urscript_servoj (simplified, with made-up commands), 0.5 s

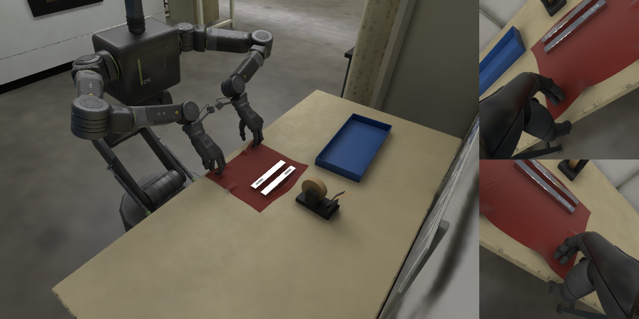R joints 100 35 -110 115 49 -70 93, 480 -97 816, -5 0 -100, 100 0 -5, 38, tips 15 21 124, 24 75 126, 7 72 125, -10 40 66, -22 39 60. L joints 92 39 -100 116 47 -75 86, 483 113 816, -6 0 -100, -100 0 6, 37, tips 15 -22 124, 24 -75 126, 7 -73 125, -10 -40 66, -21 -39 60. Torso joints 224. Base. Camera 1105 -717 1592, -48 60 -64, 78 63 0
right: servoj([1.7471, 0.6043, -1.9277, 2.0158, 0.8574, -1.2258, 1.6281])
right: rq_move(155)
right: set_thumb([0.015, 0.021, 0.124])
right: set_index([0.024, 0.075, 0.126])
right: set_middle([0.007, 0.072, 0.125])
right: set_ring([-0.010, 0.040, 0.066])
right: set_little([-0.022, 0.039, 0.060])
left: servoj([1.6018, 0.6812, -1.7537, 2.0207, 0.8147, -1.3037, 1.4984])
left: rq_move(157)
left: set_thumb([0.015, -0.022, 0.124])
left: set_index([0.024, -0.075, 0.126])
left: set_middle([0.007, -0.073, 0.125])
left: set_ring([-0.010, -0.040, 0.066])
left: set_little([-0.021, -0.039, 0.060])
set_torso([0.224])
set_base([0.000, 0.000, 0.0000])

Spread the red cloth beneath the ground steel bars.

right: servoj([1.7309, 0.6221, -1.9406, 2.1477, 0.7822, -1.3090, 1.7288])
right: rq_move(163)
right: set_thumb([0.014, 0.021, 0.124])
right: set_index([0.023, 0.070, 0.125])
right: set_little([-0.021, 0.039, 0.059])
left: servoj([1.5936, 0.7115, -1.7866, 2.1646, 0.7384, -1.3643, 1.6085])
left: rq_move(161)
left: set_index([0.024, -0.070, 0.125])
left: set_little([-0.022, -0.039, 0.060])
